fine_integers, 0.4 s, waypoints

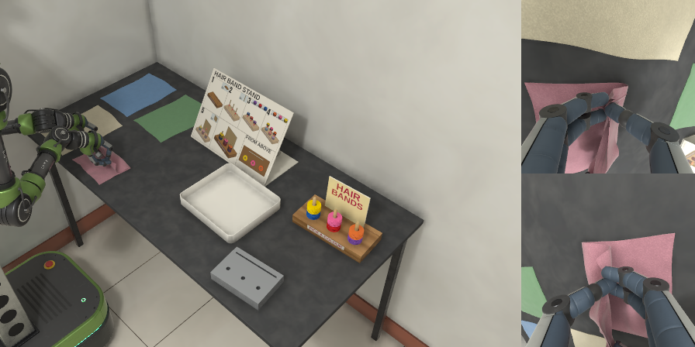R 438 -92 835, 37 -5 -93, -92 13 -38, 0, tips 0 1 139, 12 1 143, -12 6 145. L 461 47 835, 37 -1 -93, 93 -3 37, 0, tips 0 5 140, 12 -8 144, -12 -8 144. Base. Camera -278 -1570 2214, 53 50 -69, 69 -73 0
43810,-9219,83533,-18735,21534,-4153,0,0,86,13851,1152,97,14277,-1151,610,14453,46065,4658,83476,20445,19718,3817,0,0,476,14000,1152,-778,14350,-1152,-826,14363,0,0,0

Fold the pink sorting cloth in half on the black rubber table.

42686,-10054,83317,-18733,21586,-4219,0,0,2186,12349,1152,-1751,13163,-1152,-1842,13042,45191,4410,83288,20329,19763,3929,0,0,-1856,12444,1152,1325,13200,-1152,1417,13183,-5,6,0
